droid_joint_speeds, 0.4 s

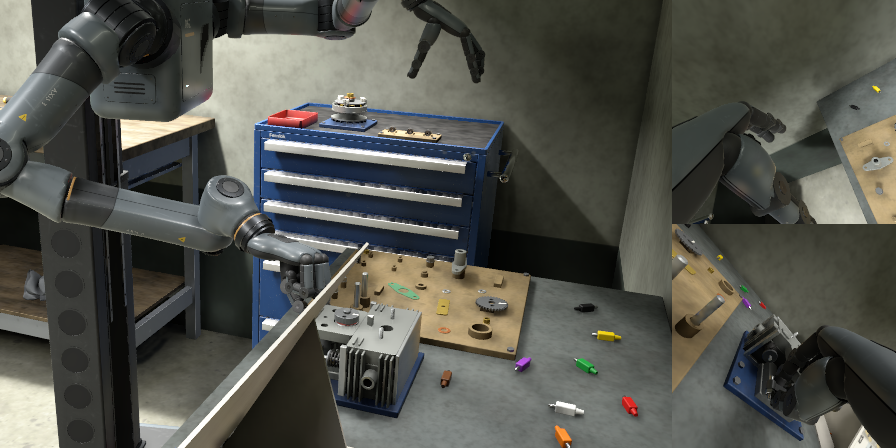R joints -35 41 -9 120 -34 -46 67, 419 -435 49, 28 -37 -89, 87 -28 40, 0, tips 17 37 123, 24 55 124, 6 45 63, -14 43 56. L joints 80 39 -57 104 55 -95 74, 606 -12 363, 0 0 -100, -100 0 0, 96, tips 17 13 122, 29 -106 123, 6 -107 125, -18 -107 121. Torso joints 746. Base. Camera 523 -1417 522, -7 95 -32, 99 9 4

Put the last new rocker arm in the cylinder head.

[0.04, 0.02, -0.02, -0.04, 0.06, -0.01, -0.03, 1.00, -0.003, 0.001, -0.003, 0.000, 0.000, 0.000, 0.000, 0.000, 0.000, 0.000, 0.000, 0.000, 0.00, 0.00, 0.00, 0.00, 0.00, 0.00, 0.00, 0.00, 0.000, 0.000, 0.000, 0.000, 0.000, 0.000, 0.000, 0.000, 0.000, 0.000, 0.000, 0.000, 0.000, 0.000, 0.000, 0.000]
